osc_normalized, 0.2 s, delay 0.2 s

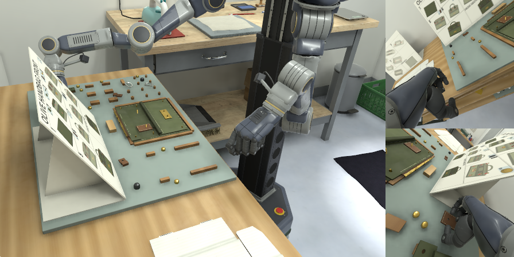R 647 -306 8, 1 2 -100, 41 91 3, 17, tips 17 24 106, 18 68 108, 6 44 67, -10 41 60, -21 40 54. L 420 274 77, 0 0 -100, -97 26 0, 23, tips 17 -21 106, 17 -73 108, 6 -44 74, -10 -40 66, -21 -39 60. Base. Camera 1055 698 640, -60 -59 -55, -72 69 4

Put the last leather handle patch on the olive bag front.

[-0.009, -0.021, 0.065, -0.001, 0.002, -0.039, 0.94, 0.000, 0.007, 0.001, 0.000, 0.000, 0.000, 0.000, 0.000, -0.006, 0.000, 0.000, 0.000, 0.000, 0.000, 0.000, 0.000, 0.000, 0.000, 0.000, 0.000, 0.000, 0.53, 0.000, 0.000, 0.000, 0.000, 0.000, 0.000, 0.000, 0.000, 0.000, 0.000, 0.000, 0.000, 0.000, 0.000, 0.000, 0.000, 0.000, 0.000]
